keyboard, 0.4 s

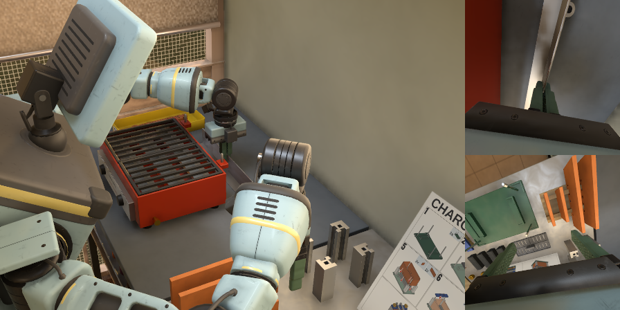R 88 701 776, 0 100 0, -37 0 93, 110. L -16 904 1444, 1 100 0, 90 -1 45, 3. Base. Camera 943, 0 53 85, 100 0 0

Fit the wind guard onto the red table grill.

L> r57 w1 x3
